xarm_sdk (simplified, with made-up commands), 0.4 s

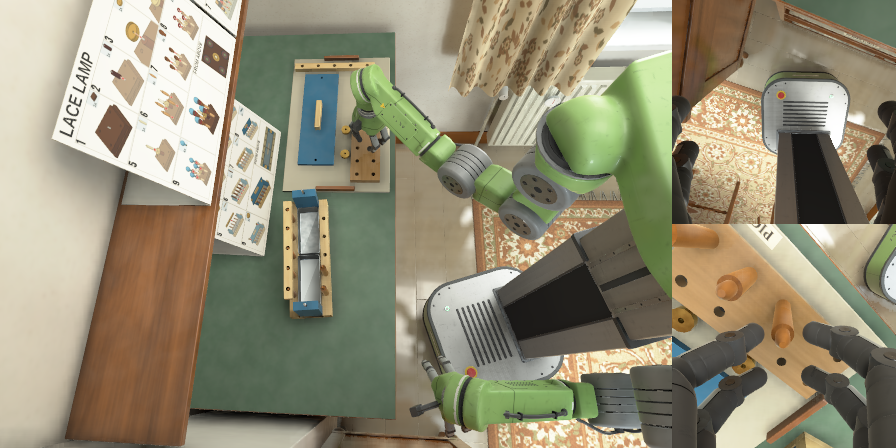R 326 -591 102, 0 0 -100, -45 89 0, 26, tips 18 -21 146, 18 21 146, -18 21 147, -18 -21 146. L 373 119 176, 0 0 -100, 0 -100 0, 126, tips 18 74 147, 18 -74 147, -18 -74 147, -18 74 147. Base. Camera 513 39 1213, -2 -34 -94, -96 27 -8
right.set_servo_cartesian([326.4, -590.5, 101.7, 179.9, 0.3, -153.2])
right.set_gripper_position(177)
right.move_thumb(18.4, -21.0, 146.4)
right.move_index(18.4, 21.2, 146.4)
right.move_middle(-18.4, 20.8, 146.8)
right.move_ring(-18.4, -21.2, 146.1)
left.set_servo_cartesian([372.8, 118.7, 176.2, 179.9, 0.0, 0.0])
left.set_gripper_position(850)
left.move_thumb(18.4, 74.0, 146.6)
left.move_index(18.4, -74.1, 146.5)
left.move_middle(-18.4, -74.1, 146.5)
left.move_ring(-18.4, 74.1, 146.5)
base.move(0.0, 0.0, 0.0)

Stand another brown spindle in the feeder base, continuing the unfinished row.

right.set_servo_cartesian([326.4, -590.2, 80.0, 180.1, 0.4, -153.2])
right.move_thumb(18.4, -20.6, 146.4)
right.move_index(18.4, 21.3, 146.4)
right.move_middle(-18.4, 20.4, 146.7)
right.move_ring(-18.4, -21.3, 146.1)
left.set_servo_cartesian([372.6, 118.7, 176.7, 179.9, 0.0, 0.0])
base.move(0.0, 0.1, 0.0)
